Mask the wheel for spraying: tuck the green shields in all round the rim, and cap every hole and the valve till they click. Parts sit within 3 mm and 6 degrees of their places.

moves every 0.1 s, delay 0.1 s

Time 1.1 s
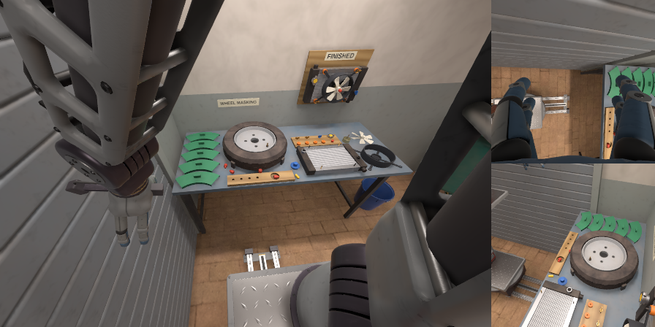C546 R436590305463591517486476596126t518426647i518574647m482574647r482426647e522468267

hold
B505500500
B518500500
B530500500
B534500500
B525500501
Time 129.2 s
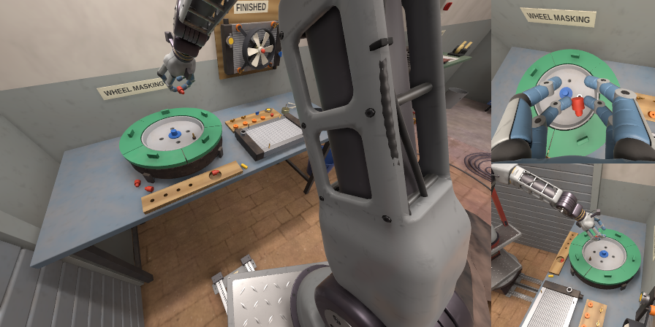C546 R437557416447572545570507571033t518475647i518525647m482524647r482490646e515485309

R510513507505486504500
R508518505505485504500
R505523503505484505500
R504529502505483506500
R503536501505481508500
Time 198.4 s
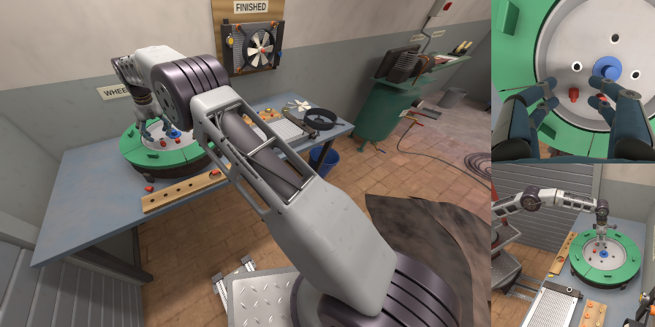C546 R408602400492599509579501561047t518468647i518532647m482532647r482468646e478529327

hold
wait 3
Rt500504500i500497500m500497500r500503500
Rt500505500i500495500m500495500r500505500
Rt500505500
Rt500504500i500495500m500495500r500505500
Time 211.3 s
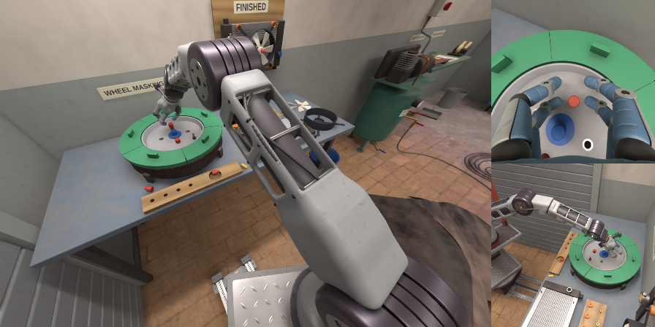C546 R408600430451581532555500584033t518475647i518525647m482527647r482473646e491526335

R499500502496505494500
R498499501497504494500
R499499501497504495500
R500498501497503496500
R500500500498502497500
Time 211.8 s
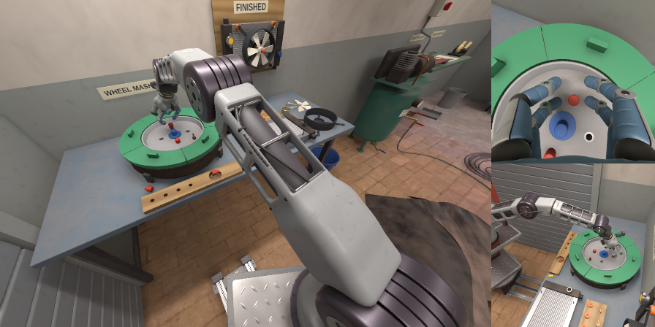C546 R408600430460587530560500580033t518475647i518525647m482527647r482473646e488532336

R500500500
hold
hold
hold
Rm500491500r500509500
Rm500485501r500515501
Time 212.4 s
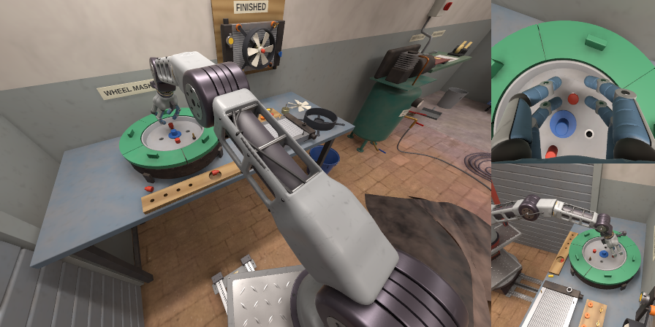C546 R408600431463588529562500579033t518475647i518525647m482525647r482474646e487534337

Rm500485500r500515501
Rm500487500r500513500
hold
hold
hold
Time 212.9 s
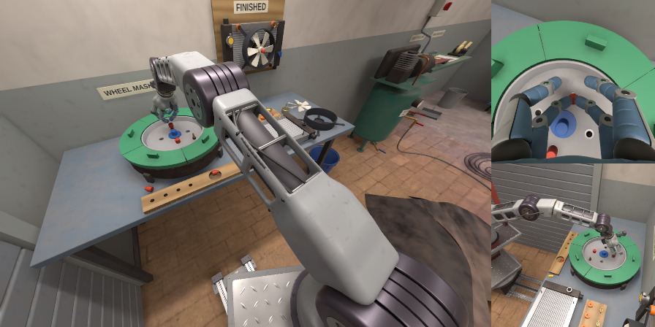C546 R408600431463588529562500579033t518475647i518525647m482508647r482492647e487534337

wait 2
R499503501
R498506501
R499508501
R499506500
R500506500
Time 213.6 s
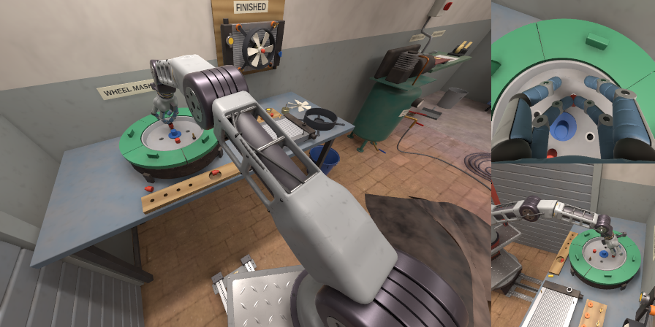C546 R407602431463588529562500579033t518475647i518525647m482508647r482492647e486536337

R500507500m500500499
R500508500
R500510500m500500499r500499500
hold
Rr500497501
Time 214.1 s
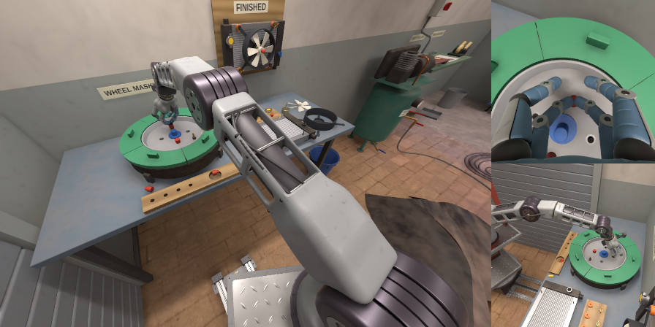C546 R407604431463588530562500579033t518475647i518525647m482508646r482493646e486537337

Rm500499500r500497502
hold
hold
R501507499
R502509499
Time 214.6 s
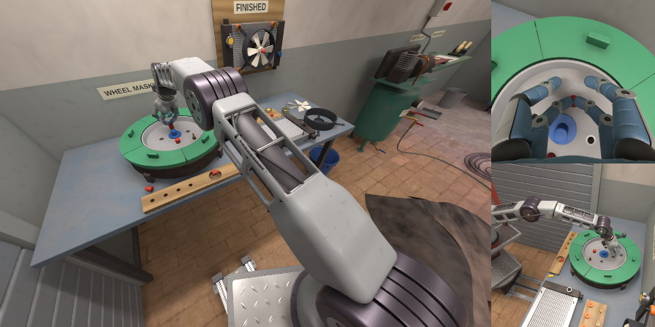C546 R407604431463588529562500579033t518475647i518525647m482508646r482492646e486537337

R502511499
R501513500
R501514500m500501502r500501501
R501516500m500503503
Rm500505504r500503501
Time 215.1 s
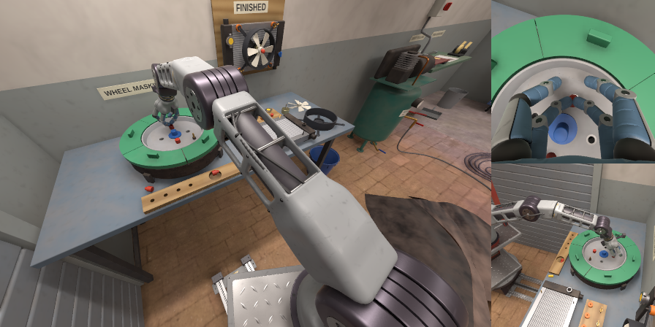C546 R407604431463588529562500579033t518475647i518525647m482506645r482491646e486536337

Rm500507505r500505501
Rm500509506r500506501
Rm500510505r500506500
Rm500501499r500498499
R501514502m500501497r500495498
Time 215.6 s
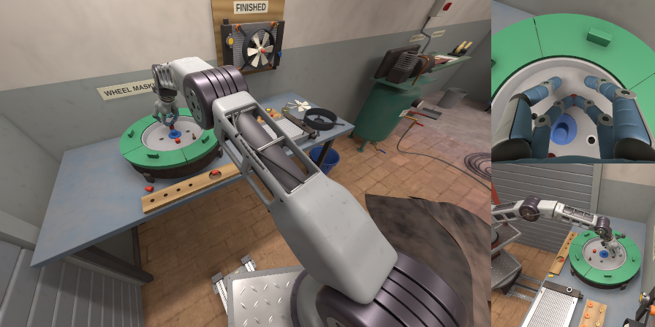C546 R407605431463588530562500579033t518475647i518525647m482508648r482494648e486536337

Rr500493497
R502513502m500502498r500494499
R502512501m500503501r500495502
R501513500m500505505r500499505
R501513499
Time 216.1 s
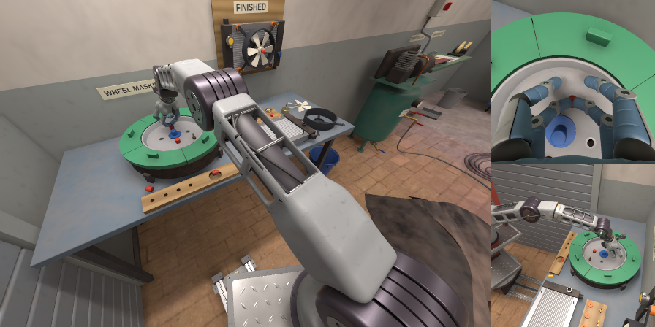C546 R407606432463588530562500579033t518475647i518525647m482506643r482490643e486537338

R501515500
R501517500m500503503r500502503
Rm500504504r500503503
Rm500506505r500505503
Rm500507505r500504503
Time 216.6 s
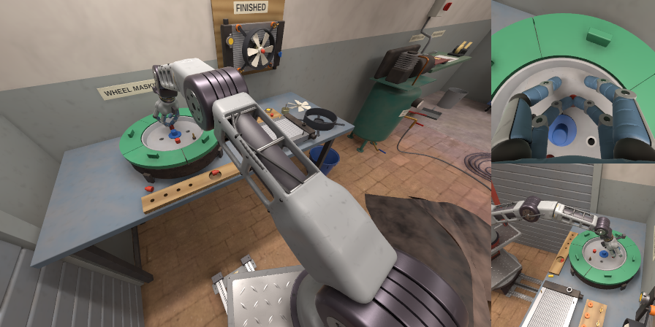C546 R407605431462588530562500579033t518475647i518525647m482507646r482492646e486537338

Rr500502502
R501519502m500508503r500500501
R501512502
R500505501
R500497501
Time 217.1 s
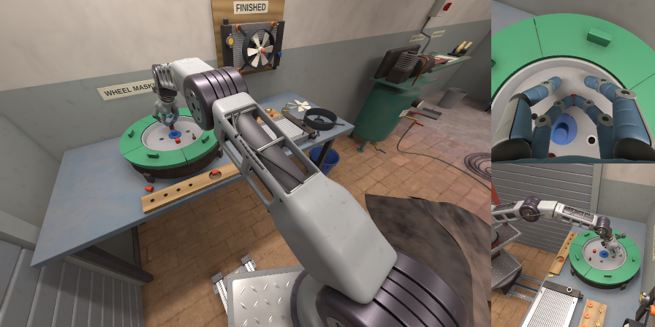C546 R407605431463588529562500579033t518475647i518525647m482508648r482494648e486537338

R500491500m500500497r500497497
R500491500m500496495r500497497
Rm500495496r500498498
Rm500499500r500499501
hold
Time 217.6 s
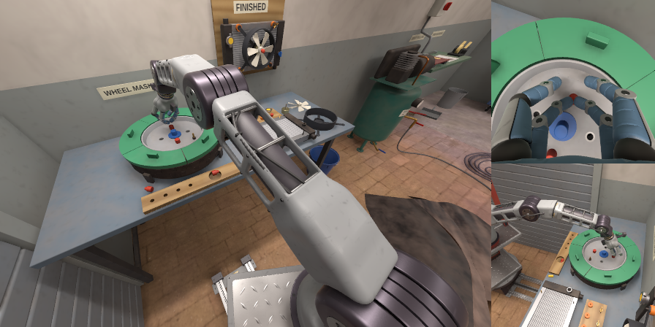C546 R407602431463588529562500579033t518475647i518525647m482508646r482491646e486536337

R499499500t500503500i500497500m500514501r500487501
R497494498501497498500t500499500i500501500m500517501r500484500
R493490495502492495500t500496500i500504500m500519500r500481500
R488489491504486492500t500493500i500506500m500513500r500487500
R484492487507480489500r500492500
R481492483509475486500
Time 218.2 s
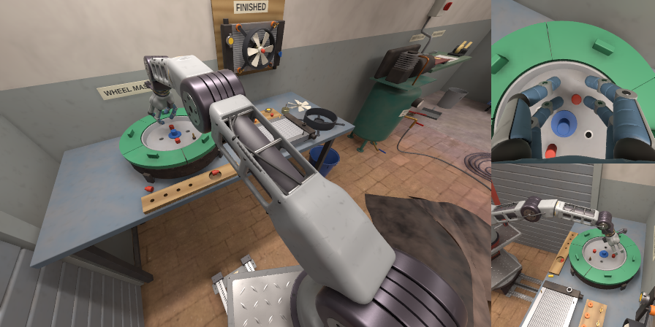C546 R404598428467590528549491587041t518471647i518528647m482528647r482473647e483540336

R479492480510472485500
R481494479510470485500
R483494477510470485500
R485496475509470485500
R488496474508470485500
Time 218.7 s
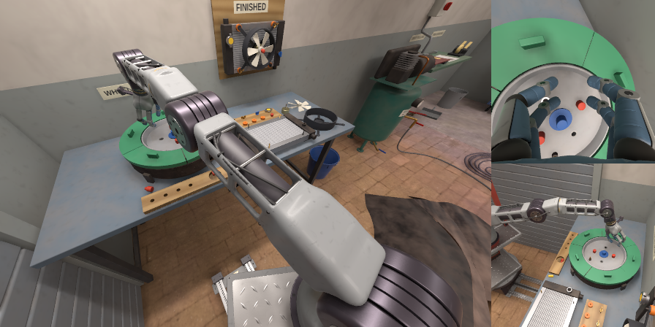C546 R395595418476592529501470595044t518470647i518530647m482530647r482470647e475547332

R491497473508470485500
R493498472507470485500
R496500471507470485500
R498501472507469485500
R500500472506469485500
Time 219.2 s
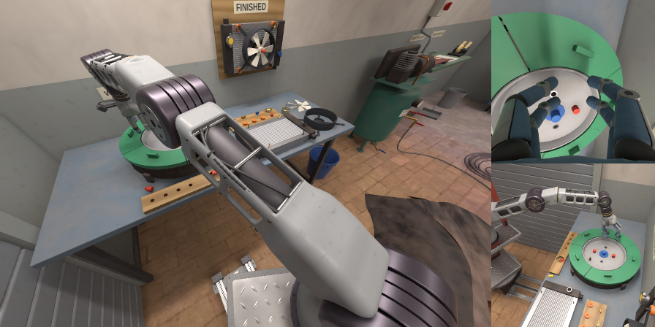C546 R391594404485594532443465575044t518470647i518530647m482530647r482470647e471534322

R501502472505470485500
R502502472505470485500
R502501472505469484500
R503501474505469484500
R503501474505470484500
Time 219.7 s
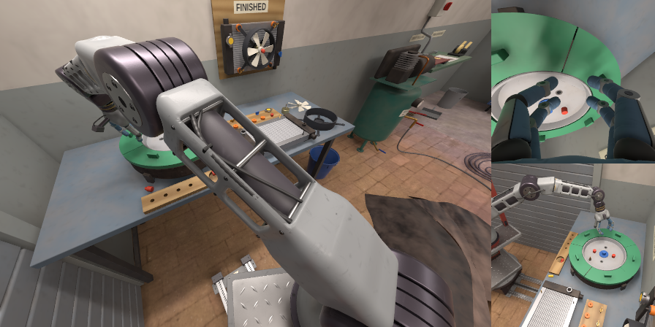C546 R391595388493593536404484522044t518470647i518530647m482530647r482470647e471519310

R503501475504470484500
R503501475503469484500
R504500476503469484500
R503499476503470484500
R503500477503470484500
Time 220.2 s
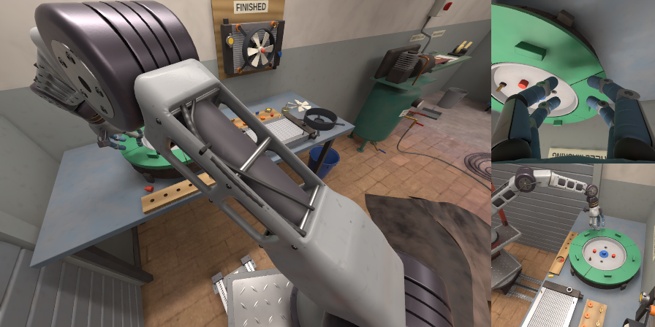C546 R393595375498591541407513467044t518470647i518530647m482530647r482470647e471511302

R503499478503470484500
R502499479503470484500
R502500479503470483500
R503501480503470483500
R503501480502470483500
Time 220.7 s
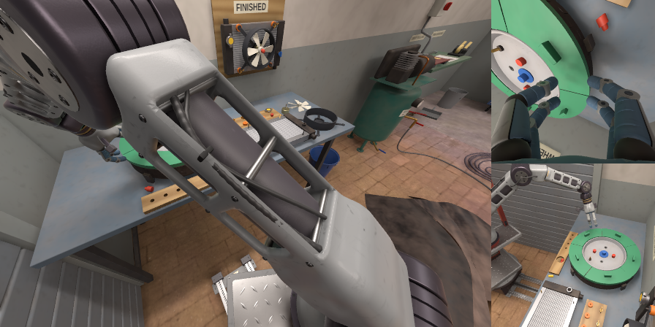C546 R394595364502589546445540426044t518470647i518530647m482530647r482470647e472505294

R504504482502470483500
R504507483502470483500
R505508485502470483500
R506511487502470483500
R507514490502470482500
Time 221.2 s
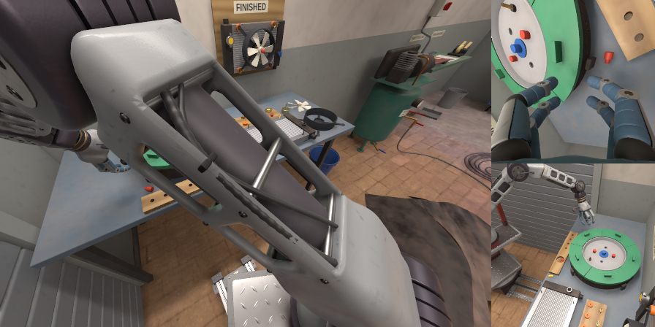C546 R396597356503586551499551414044t518470647i518530647m482530647r482470647e472502289

R508515493502470482500
R507516495502470482500
R508517497502471482500
R507518497502471482500
R507519498502471482500
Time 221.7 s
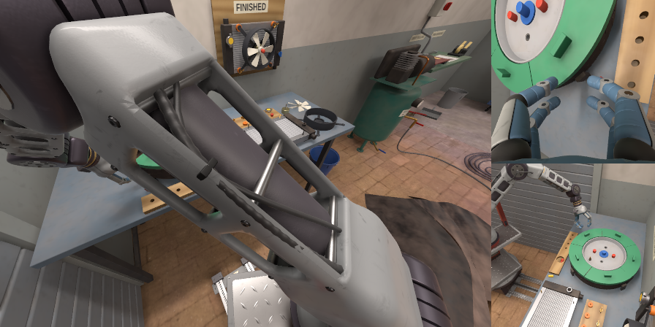C546 R400605352502583555559544432044t518470647i518530647m482530647r482470647e472502287

R507519498502471482500
R507519499501471482500
R507519498502472482500
R506519498502474483500
R504515497503478486500
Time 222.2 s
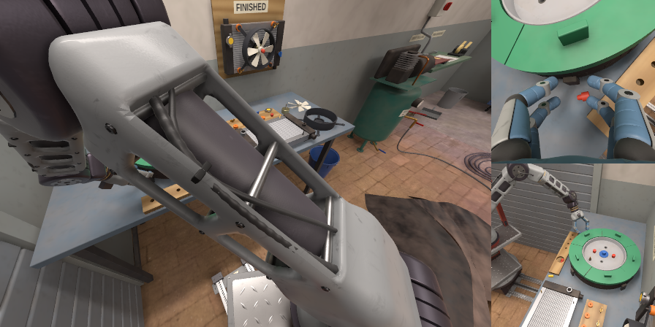C546 R404615351499581558595519475044t518470647i518530647m482530647r482470647e471503287

R504512498503482489500
R503509498502487492500
R502506499502492495500
R501503500501496498500
hold
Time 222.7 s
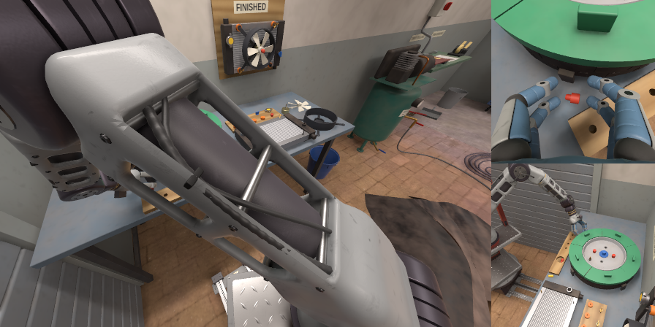C546 R405621350496579562600500505044t518470647i518530647m482530647r482470647e469505287

R500500500500500500500
hold
hold
hold
R499506503
R498513505
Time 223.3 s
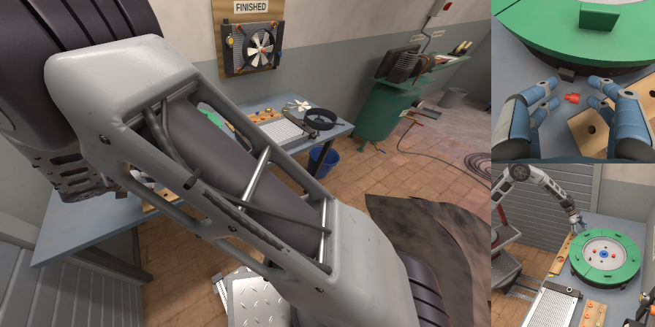C546 R405621350496579561600500506044t518470647i518530647m482530647r482470647e469505287

R498515506
R499512505
R499510504
R499509504
R499505502
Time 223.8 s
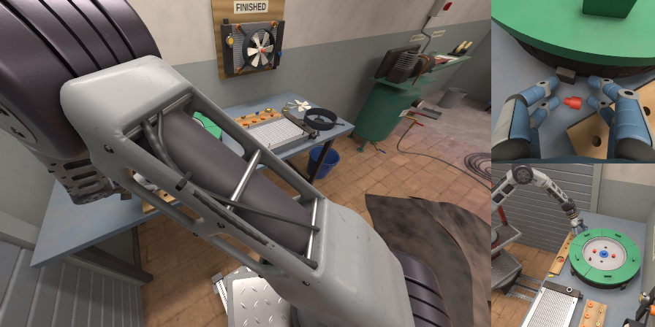C546 R405628353496579561600500506044t518470647i518530647m482530647r482470647e466510290

hold
hold
hold
Ri500501500m500493500r500507500
Rm500492499r500508499
Rm500490498r500510498
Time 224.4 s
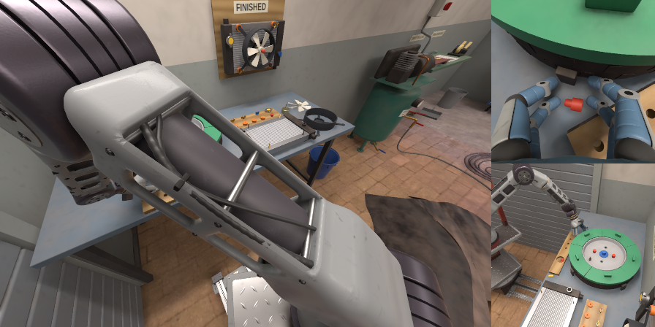C546 R404629353496579561600500506044t518470647i518529646m482525647r482474647e466510290

Rm500490497r500510497
Rm500490497r500510497
Rm500490497r500510497
Rr500510497
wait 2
Rm500504499r500496499
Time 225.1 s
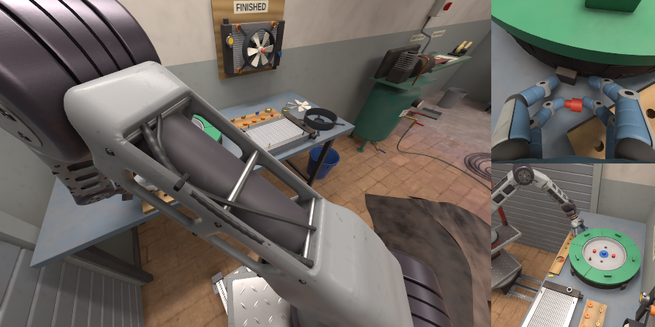C546 R404629353496579561600500506044t518470647i518530646m482521645r482479645e466510290

hold
Rm500504499r500496499
Rm500506500r500493500
Rm500504501r500496501
hold
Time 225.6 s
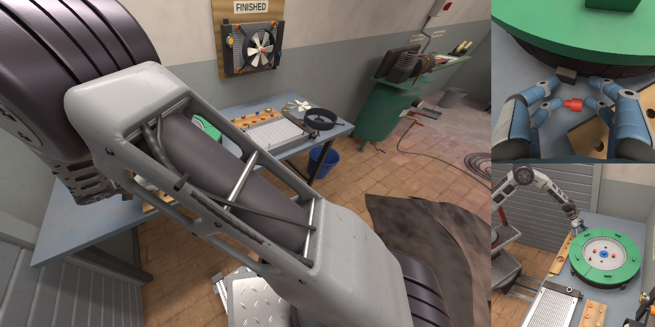C546 R404629353496579561600500506044t518470647i518530646m482527644r482473645e466510290

Rm500500501r500500501
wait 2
R501500500497500500500
R501500499495500499500
R500500499494500499500
R499501499495500500500m500500501
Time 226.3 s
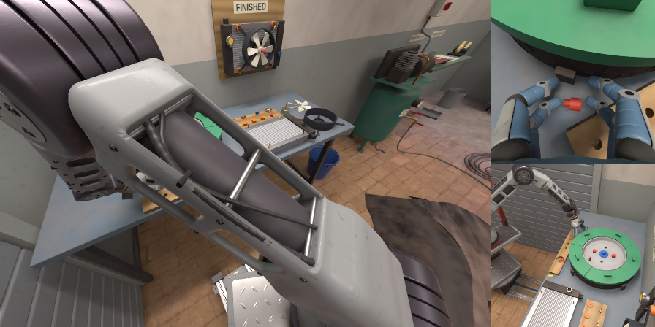C546 R405629353497582558600500506044t518470647i518530646m482528646r482472646e467510291

R500500500497500500500r500500501
hold
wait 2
Rm500496501r500504501
Rm500490498r500510498
Rm500490497r500510497
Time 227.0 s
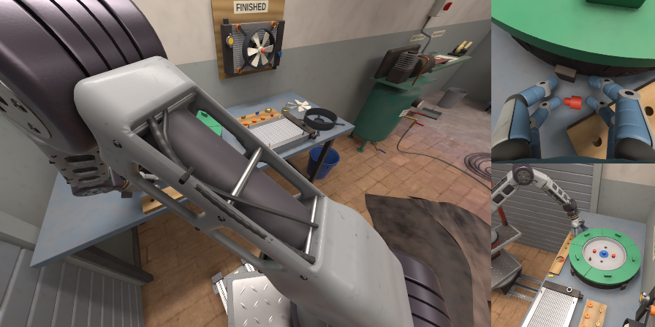C546 R405629353497584555600500506044t518470647i518530646m482527647r482473647e467509291

Rm500490497r500510497
Rm500490497r500510497
Rm500490497r500510497
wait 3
R500493497
R500485494
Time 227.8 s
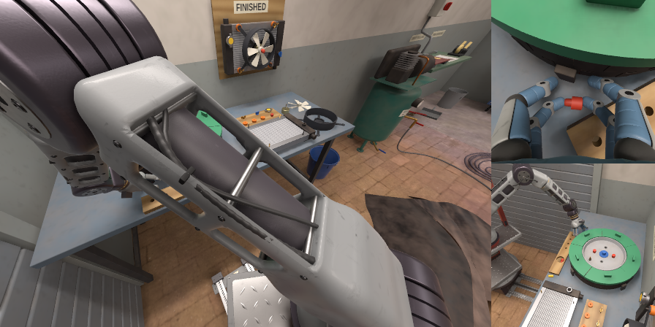C546 R405629353497584555600500506044t518470647i518530646m482521645r482479645e467509291

R500478492499503502500
R501477493498507503500
R503479495497515506500
R503484498497522508500
R503485500497528510500
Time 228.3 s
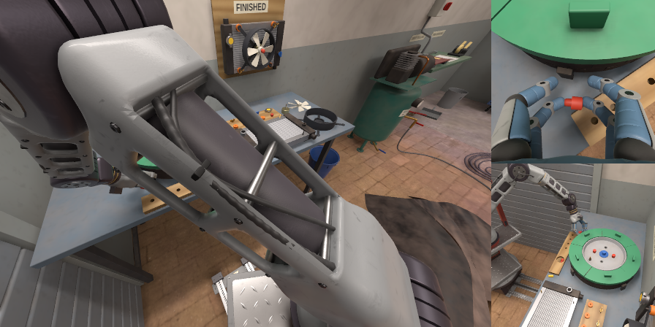C546 R406618349500585552599506491044t518470647i518530646m482521645r482479645e471503289

R504484499496530511500
R504483499496531511500
R504483499497531511500
R503484499497531511500
R503484500497529510500
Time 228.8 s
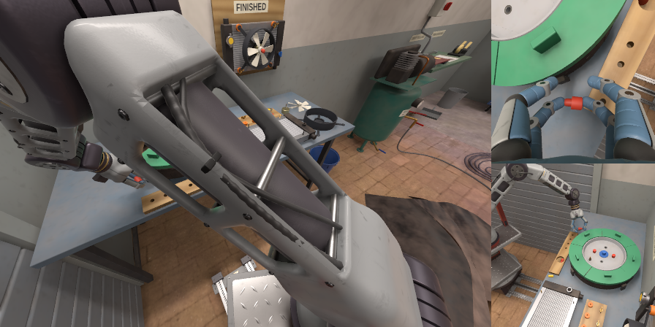C546 R408610349509589545577523440044t518470647i518530646m482521645r482479645e473501289

R502487501497524508500
R502490500498519506500
R501495500499511503500
R500498500499504501500
hold
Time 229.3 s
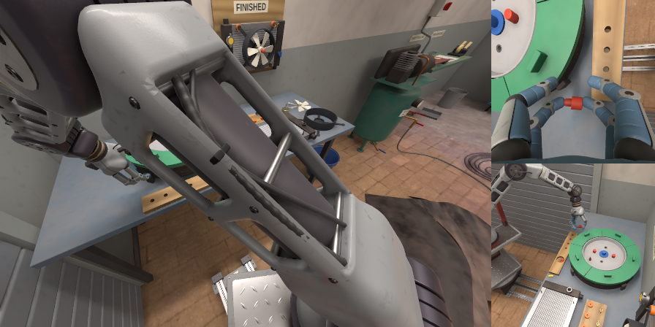C546 R409605349512592537549527417044t518470647i518530646m482521645r482479645e475500290

hold
R501496501499508503500
R502492502498518505500
R502489505497525507500
R502489506497529508500
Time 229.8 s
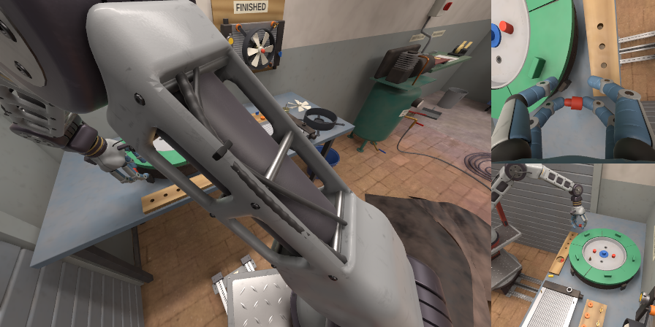C546 R409603349514593533533527410044t518470647i518530646m482521645r482479645e476500291

R502488509496532509500
R502490511496533509500
R502492513495533509500
R501494513495533508500
R501496515495533507500
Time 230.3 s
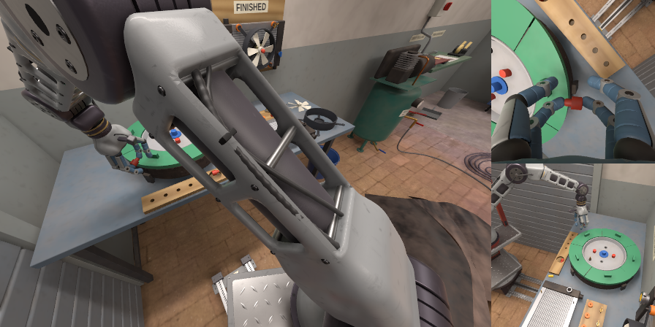C546 R410597355512598516467519408044t518470647i518530646m482521645r482479645e477502299

R500498516494533507500
R500499517494533507500
R500499518493533507500
R500500518492532506500
R500500519492532506500
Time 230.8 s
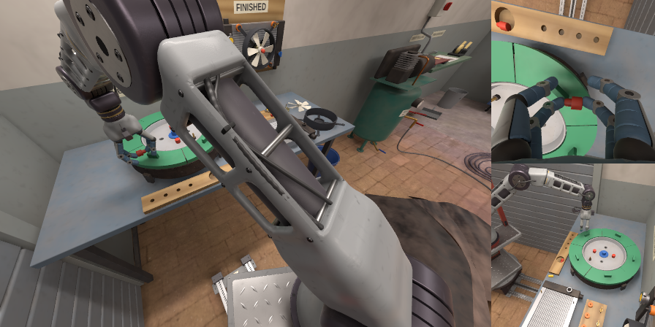C546 R410597363505600498419503442044t518470647i518530646m482521645r482479645e479508309

R499501519492533505500
R499501520491533505500
R499502521489532505500
R500502522489532505500
R500504523488532504500
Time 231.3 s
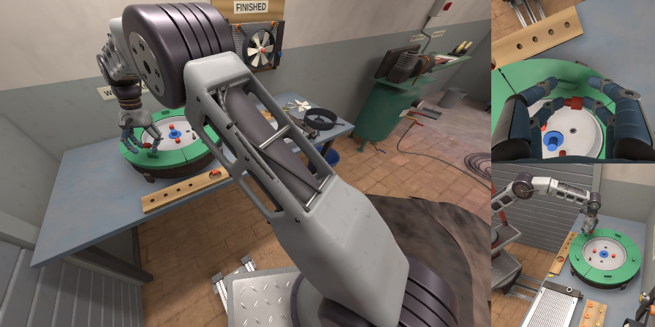C546 R410597373490598482401489498044t518470647i518530646m482521645r482479645e482515320

R499504523487531504500
R500507524486531504500
R501507523485530504500
R501508523484529503500
R501508522485526503500
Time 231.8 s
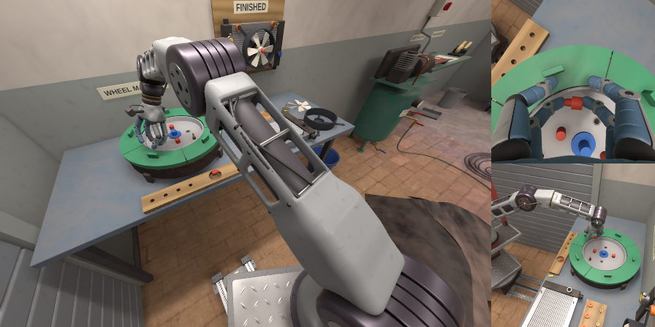C546 R409600385470590469416491554044t518470647i518530646m482521645r482479645e486527332

R501507519487522503500
R501506515489518503500
R501505511492513502500
R501504508494508502500
R500501504497504501500
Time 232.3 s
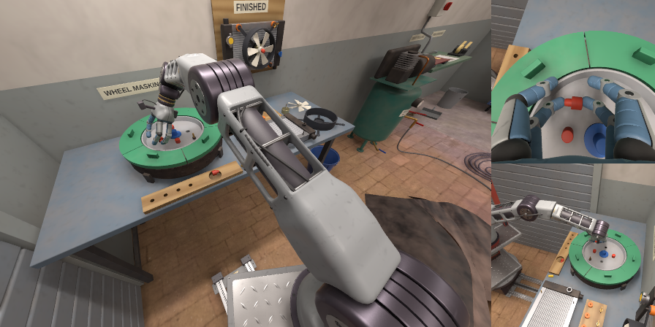C546 R409603392457583464435499576044t518470647i518530646m482521645r482479645e489533338

R500501501
hold
hold
hold
R500506500
R499512500
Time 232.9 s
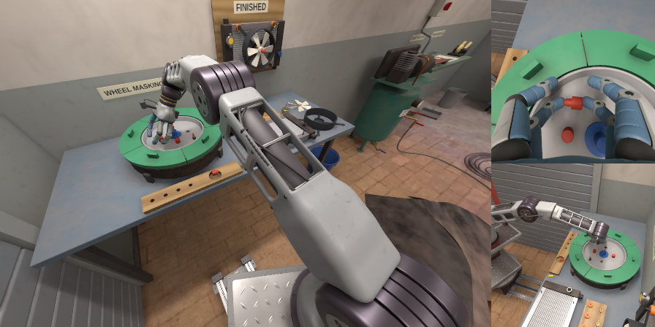C546 R409603393455582464437500578044t518470647i518530646m482521645r482479645e490535339

R499514500
R499511500
R500506500
hold
hold
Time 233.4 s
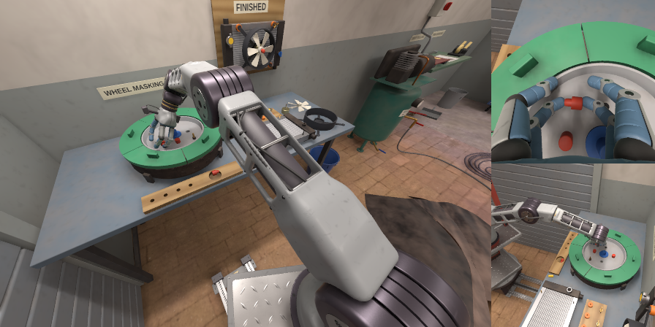C546 R409609393455582464437500578044t518470647i518530646m482521645r482479645e489537339

hold
Rm500506500r500494500
hold
Rm500505499r500495499
Rm500506500r500494500
Rm500503501r500497501
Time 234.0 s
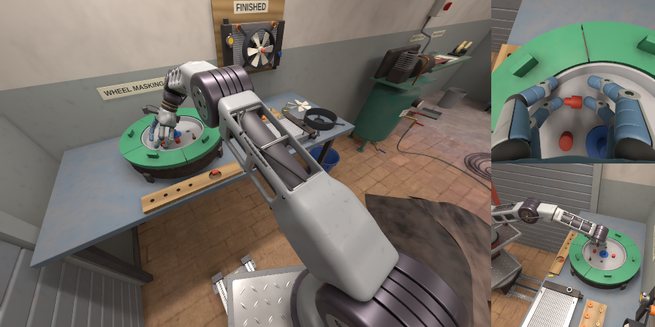C546 R409608393455582464437500578044t518470647i518530646m482526645r482474645e489537339

Rr500499501
Rm500500501r500500501
Rm500499501r500501501
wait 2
R500492500500501499500t500498500i500502500m500504500r500496500
R499484500500503498500
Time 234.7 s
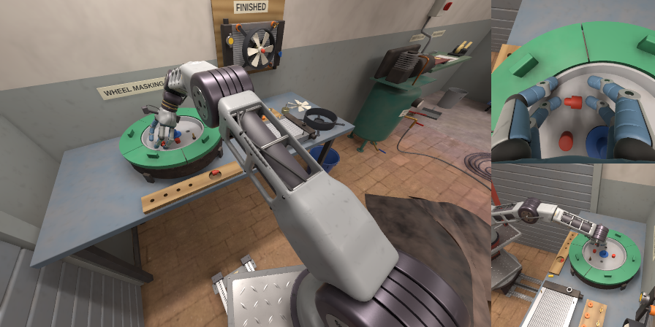C546 R409608393456582464437500578044t518470647i518530646m482528647r482472647e489537339

R498485500499508494500
R497492501497513489500
R497497502496519485500
R497498503496524483500
R497498503497527483500
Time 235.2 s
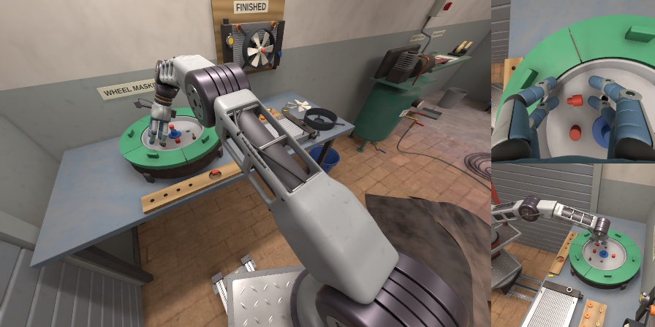C546 R408603394464589471463515591048t518468647i518532646m482532647r482468647e487535337

R497498503498529483500
R497498503500530484500
R498498503501530485500
R499498503501530487500
R500498505502531488500
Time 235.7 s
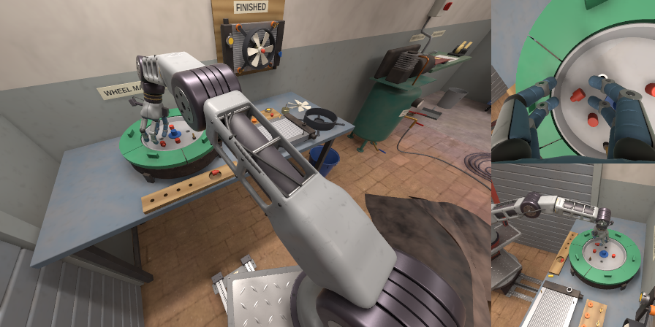C546 R407602396477596485519519596048t518468647i518532646m482532647r482468647e482534333

R499498505504532489500
R500499504505532490500
R501499505505530492500
R501499505506528495500
R501500504506524496500
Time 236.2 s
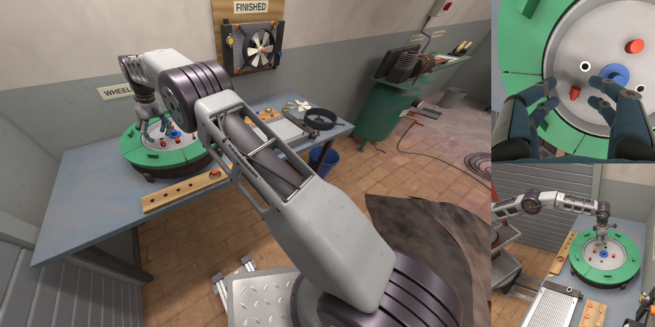C546 R408602399489599503569506572048t518468647i518532646m482532647r482468647e479531328

R501500502505519497500
R500501502503514498500
R501499501502509499500
R500500501501505500500
R500500500
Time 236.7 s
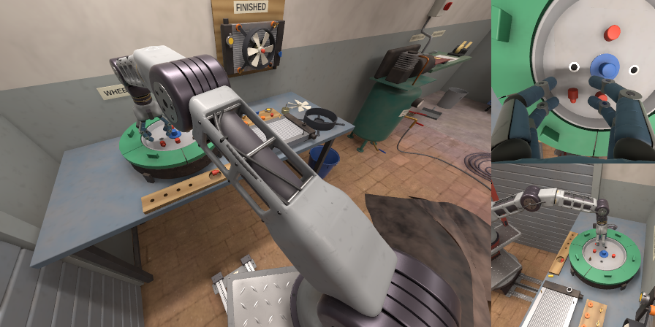C546 R408602400493599510584500554048t518468647i518532646m482532647r482468647e478529326

hold
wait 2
Rt500504500i500497500m500497500r500503500
Rt500505500i500495500m500495500r500505500
Rt500505500
Rt500504500i500495500m500495500r500505500
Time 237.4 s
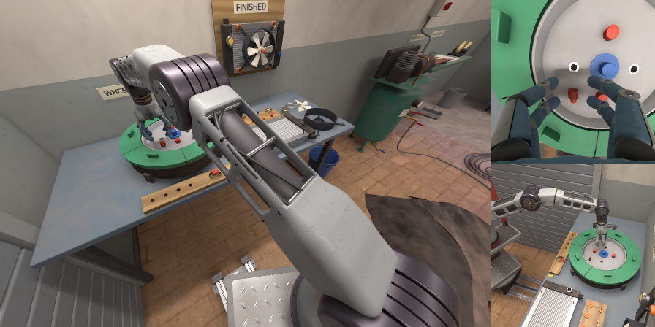C546 R408602400493599510584500554040t518472647i518528646m482529647r482472647e478529326

Rt500504499i500496499m500496499r500504499
Rt500507498i500491498m500491498r500509498
R500504500t500501500i500500501m500499500r500501500
R499511501500499500500i500501501
R499516501500498500500t500497501
